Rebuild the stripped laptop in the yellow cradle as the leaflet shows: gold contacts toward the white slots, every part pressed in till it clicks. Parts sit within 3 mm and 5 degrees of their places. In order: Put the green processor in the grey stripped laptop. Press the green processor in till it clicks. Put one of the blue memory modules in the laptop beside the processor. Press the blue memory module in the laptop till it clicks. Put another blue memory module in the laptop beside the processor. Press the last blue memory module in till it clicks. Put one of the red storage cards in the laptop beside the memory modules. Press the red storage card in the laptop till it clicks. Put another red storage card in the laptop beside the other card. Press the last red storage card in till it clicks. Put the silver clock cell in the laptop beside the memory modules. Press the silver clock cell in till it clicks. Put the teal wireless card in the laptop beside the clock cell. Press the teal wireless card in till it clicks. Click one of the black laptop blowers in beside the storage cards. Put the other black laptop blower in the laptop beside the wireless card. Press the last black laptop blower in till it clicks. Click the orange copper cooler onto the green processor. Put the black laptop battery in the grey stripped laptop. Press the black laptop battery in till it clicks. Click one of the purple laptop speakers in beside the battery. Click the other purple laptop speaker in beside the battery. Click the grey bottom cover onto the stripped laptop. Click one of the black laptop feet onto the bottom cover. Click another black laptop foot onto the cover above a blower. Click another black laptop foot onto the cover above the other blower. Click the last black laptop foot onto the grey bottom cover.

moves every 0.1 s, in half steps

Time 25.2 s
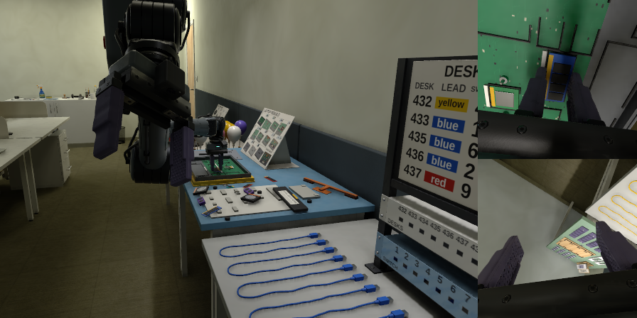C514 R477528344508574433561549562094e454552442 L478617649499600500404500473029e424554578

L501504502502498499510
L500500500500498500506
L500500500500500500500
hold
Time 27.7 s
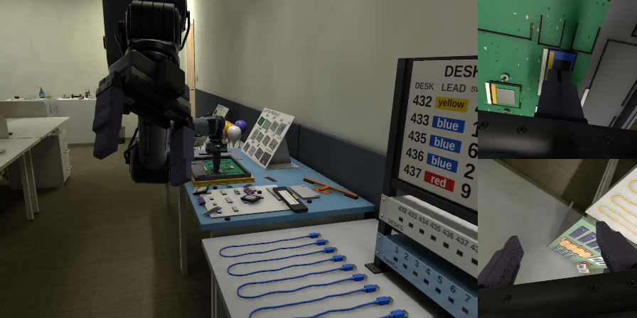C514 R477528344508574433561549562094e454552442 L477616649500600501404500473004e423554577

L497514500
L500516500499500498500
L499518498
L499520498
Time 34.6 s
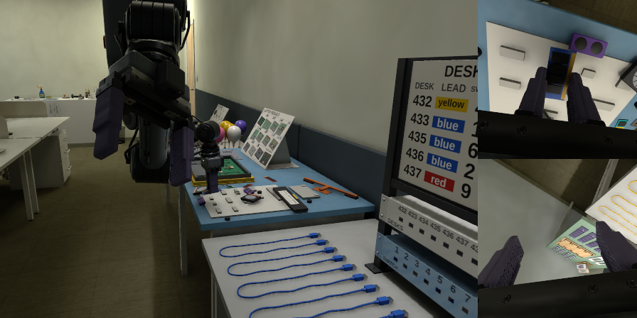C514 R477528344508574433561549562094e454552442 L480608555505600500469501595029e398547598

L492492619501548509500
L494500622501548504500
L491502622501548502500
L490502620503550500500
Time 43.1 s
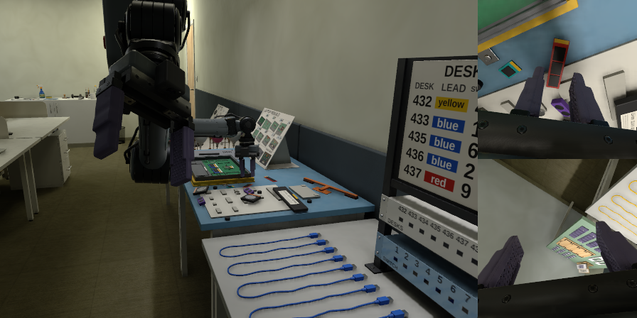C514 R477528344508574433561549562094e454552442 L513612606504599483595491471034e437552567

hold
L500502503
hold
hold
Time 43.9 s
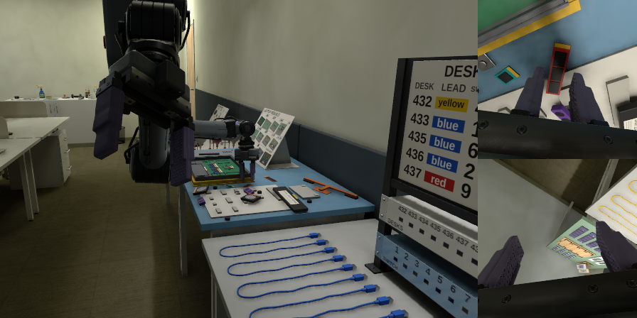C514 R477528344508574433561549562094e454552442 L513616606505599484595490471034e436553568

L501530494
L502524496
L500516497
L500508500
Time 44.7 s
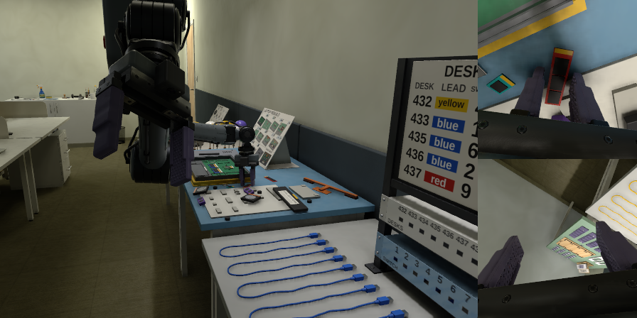C514 R477528344508574433561549562094e454552442 L513621605505599484595490471034e434553570

hold
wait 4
L500500500500500500494
hold
hold
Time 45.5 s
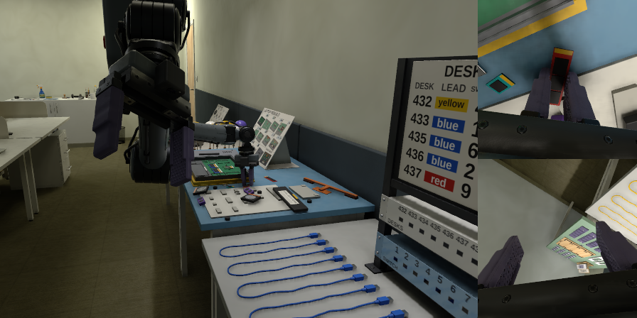C514 R477528344508574433561549562094e454552442 L514621605505599484595490472021e434553570

L498492501501496502500
L495480503502486503500
L491460509507464507500
L486444515511444512500
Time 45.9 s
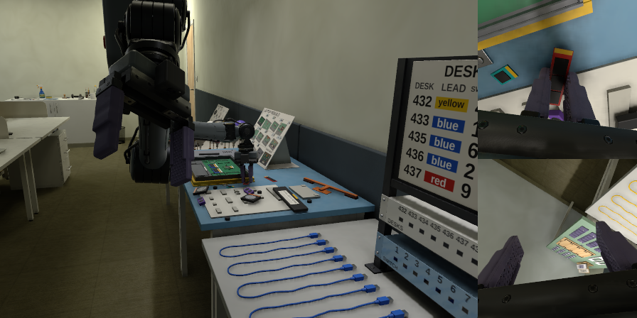C514 R477528344508574433561549562094e454552442 L513616606505599487599493485021e432553569

L480448520514426512500
L477462523513412511500
L475480523509406509500
L475494523506404505500
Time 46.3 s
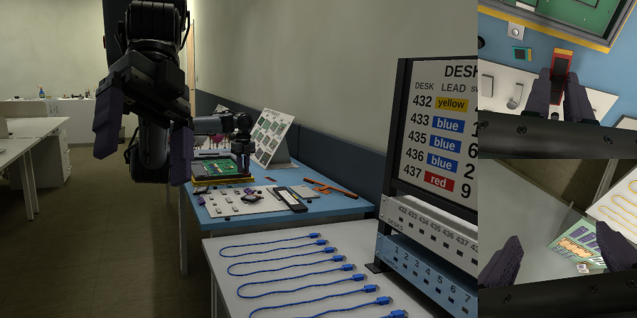C514 R477528344508574433561549562094e454552442 L508608610501600498588500547021e424554575

L477500523504404502500
L476500525501406502500
L477500523500406500500
L476502525500404500500
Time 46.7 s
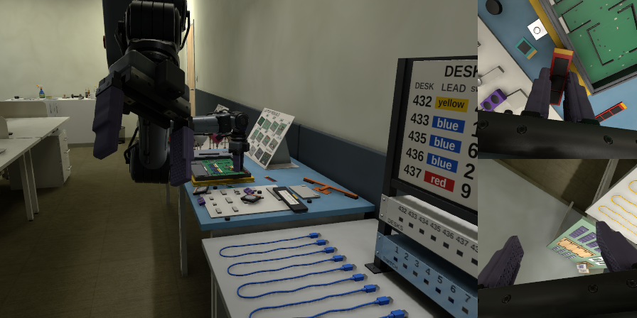C514 R477528344508574433561549562094e454552442 L503608616501600500534500594021e420554578

L476502525498404501500
L476500525498406501500
L477498523501406502500
L476500525501406502500
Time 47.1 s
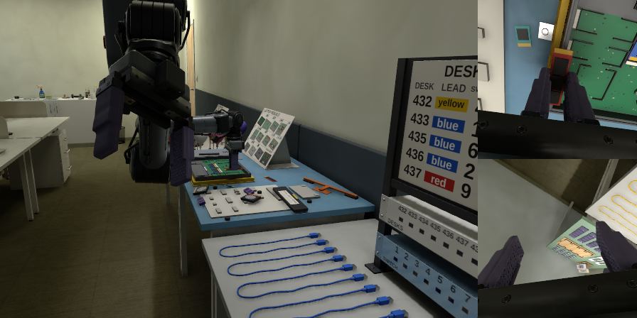C514 R477528344508574433561549562094e454552442 L497608621500600500462500593021e418554580

L476500525500406500500
L477500523500404500500e498500518
L476500522498404501500e501500522
L476500525498406501500e501500519
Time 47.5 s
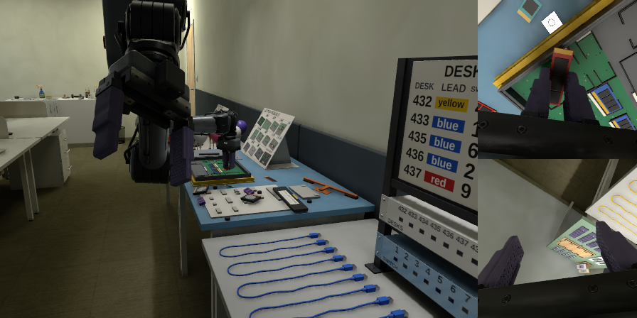C514 R477528344508574433561549562094e454552442 L492608626500600500410501543021e418554583

L476500525498410501500e500498517
L479502522500416500500e502498516
L484512516501434502500
L490522510501456502500
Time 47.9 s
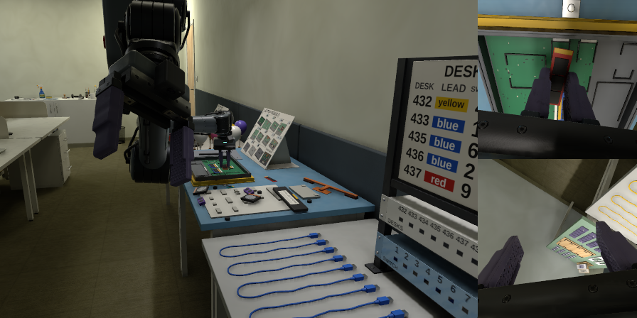C514 R477528344508574433561549562094e454552442 L488609631500600499401500483021e418553586

L493520505501478502500
L498514501500492500500
hold
L500502500
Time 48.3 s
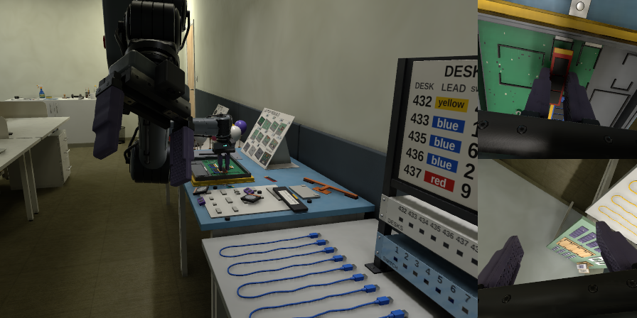C514 R477528344508574433561549562094e454552442 L487612632500600499404500472021e421554583

hold
hold
L502502499
L502506499
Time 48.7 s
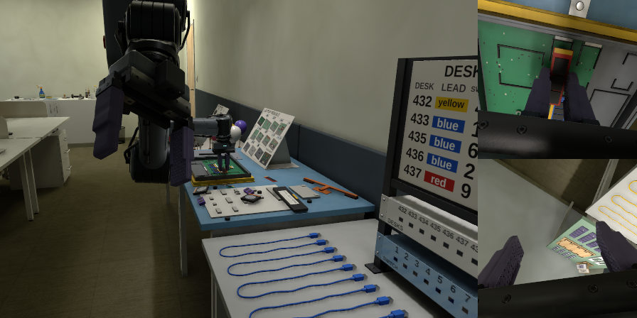C514 R477528344508574433561549562094e454552442 L487612632500600500404500473021e421554583

L502510499
L499516498
L499518498
L500516500
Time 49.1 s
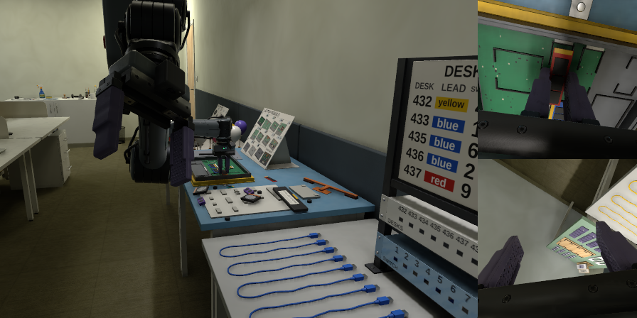C514 R477528344508574433561549562094e454552442 L487615632500600499404500473021e423554579

L500512500
L500510500
L500508500
L502504499500502500510
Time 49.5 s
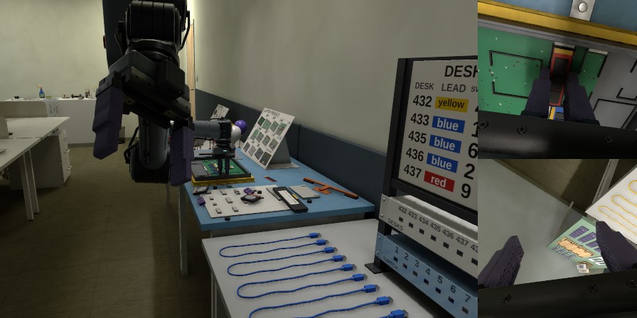C514 R477528344508574433561549562094e454552442 L487618631500600499404500473021e425554577

L500500500500502500506
hold
hold
hold
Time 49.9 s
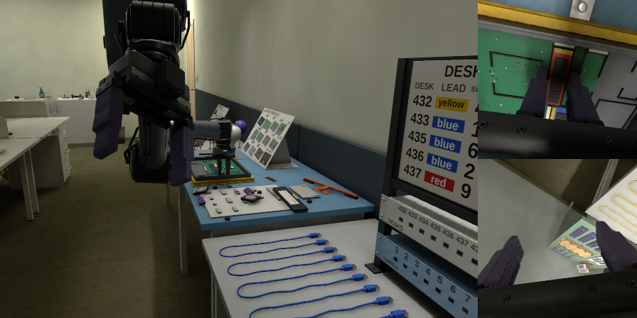C514 R477528344508574433561549562094e454552442 L487618631500600499404500473027e425554577

L500494500
L500488500
L498490501
hold
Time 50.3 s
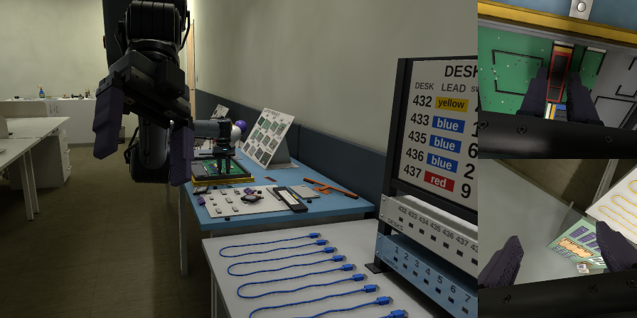C514 R477528344508574433561549562094e454552442 L487616632500600500404500473027e424554578

L502500499
hold
hold
hold
L500500500500500500480
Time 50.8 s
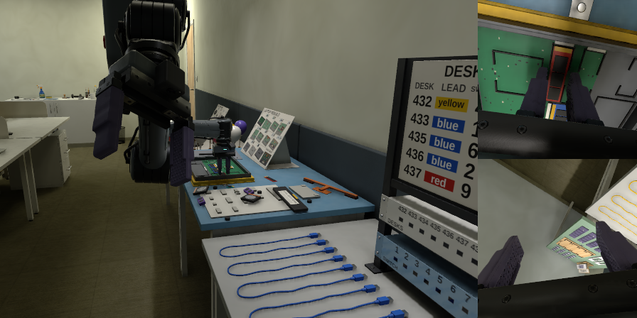C514 R477528344508574433561549562094e454552442 L487616631500600499404500473027e424554578

hold
hold
hold
hold
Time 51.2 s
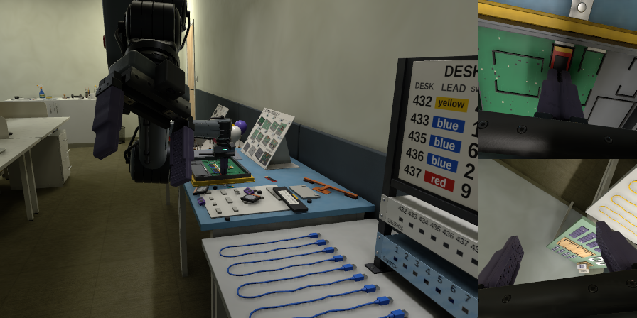C514 R477528344508574433561549562094e454552442 L487616631500600499404500473004e424554579

hold
L500502500
L500506500
L500510500
L500514500
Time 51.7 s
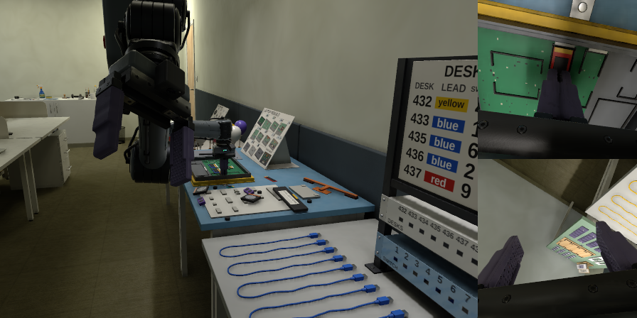C514 R477528344508574433561549562094e454552442 L487617631500600499404500473004e425554577

L500514500
L500518500
L500518500
hold
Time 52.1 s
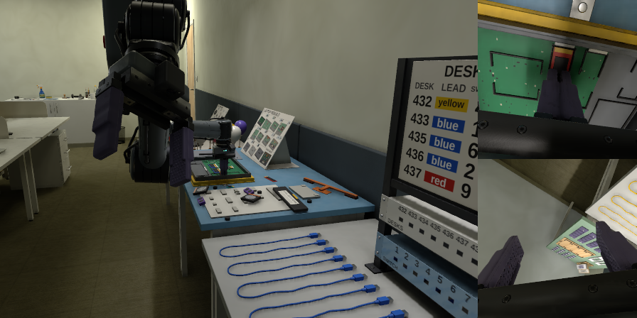C514 R476528344508574433561549562094e454552442 L487618631500600499404500473004e425554577

hold
L500500500
L501480502500500500530
L503458500499504498500
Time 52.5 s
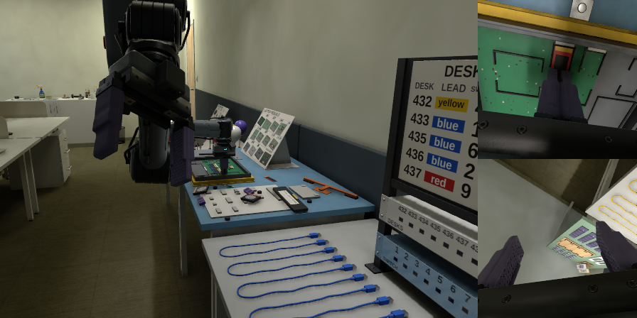C514 R477528344508574433561549562094e454552442 L487615631500600499404500474004e424554579

L507448503502512499500
L518464502500530500500
L533482498500552500500
L549492500500574500500
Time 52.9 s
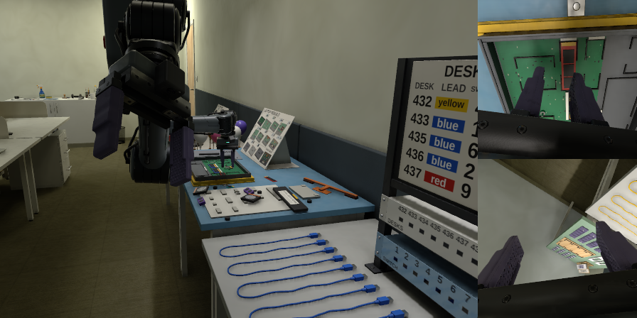C514 R477528344508574433561549562094e454552442 L493608632500600500400500504034e420554587

L556498502500588500500
L560500504500594500500
L561500503502596499500
L561500503502596499500
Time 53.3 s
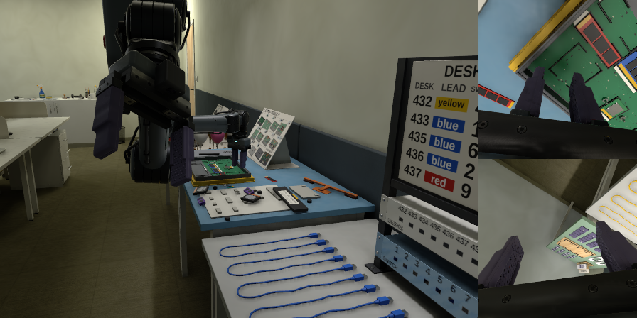C514 R477528344508574433561549562094e454552442 L506608632500600500428500569034e429554587

L561500503500594500500
L561500503499594498500
L561498503499596498500
L560500504500596500500
